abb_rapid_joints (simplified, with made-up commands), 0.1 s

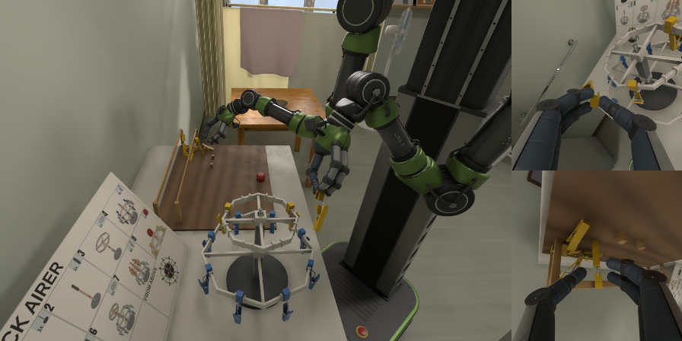R joints 74 -3 103 31 -47 -155, 346 -641 82, 75 -1 -66, 1 100 0, 28, tips 0 -23 145, 12 22 146, -12 22 146. L joints -51 8 132 -19 -109 99, 456 -1 286, 72 43 -55, -1 -78 -62, 6, tips 0 10 145, 12 -12 146, -12 -13 146. Torso joints 640. Base. Camera 869 262 662, -53 -61 -58, -77 64 3
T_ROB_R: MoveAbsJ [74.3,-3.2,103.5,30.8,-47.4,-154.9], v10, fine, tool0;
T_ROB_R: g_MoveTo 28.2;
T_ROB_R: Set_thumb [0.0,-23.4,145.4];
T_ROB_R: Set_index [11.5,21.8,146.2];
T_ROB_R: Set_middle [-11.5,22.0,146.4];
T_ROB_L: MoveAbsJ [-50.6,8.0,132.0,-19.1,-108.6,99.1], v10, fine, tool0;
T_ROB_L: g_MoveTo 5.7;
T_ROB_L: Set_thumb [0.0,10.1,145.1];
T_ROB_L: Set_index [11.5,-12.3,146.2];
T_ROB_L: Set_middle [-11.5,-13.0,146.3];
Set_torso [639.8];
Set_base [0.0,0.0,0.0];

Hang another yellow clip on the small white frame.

T_ROB_R: Set_index [11.5,21.4,146.2];
T_ROB_R: Set_middle [-11.5,21.5,146.4];
T_ROB_L: MoveAbsJ [-42.9,12.8,132.3,-8.8,-111.9,113.0], v500, fine, tool0;
T_ROB_L: g_MoveTo 0.0;
T_ROB_L: Set_thumb [0.0,3.6,142.4];
T_ROB_L: Set_index [11.5,-6.9,144.4];
T_ROB_L: Set_middle [-11.5,-6.3,144.5];
